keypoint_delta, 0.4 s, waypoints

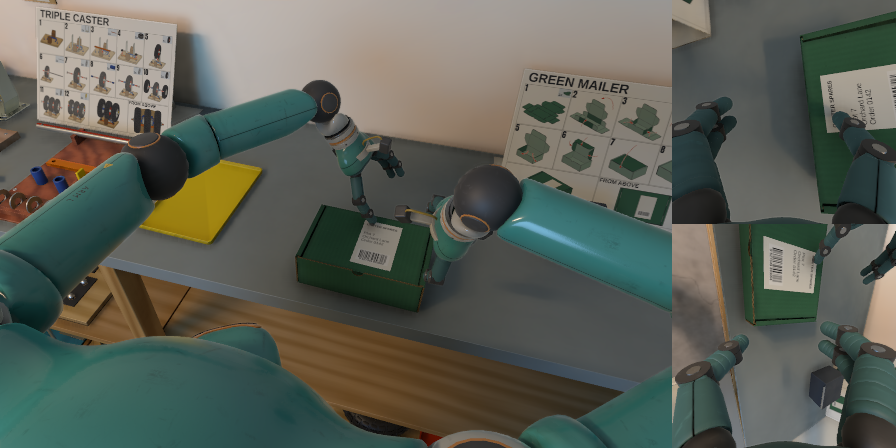R 166 514 502, -3 85 52, 17 -51 84, 79, tips 0 -49 146, 12 48 147, -12 48 147. L 107 578 708, 54 84 -3, -42 24 -88, 110, tips 0 64 145, 12 -64 146, -12 -63 147. Base. Camera 1551, 1 68 73, 100 -2 0

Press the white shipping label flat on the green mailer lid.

R501501500499501495500497503t500500500i500500500m500500500 L502511501499499499500500499t500500500i500500500m500500500 B500500500
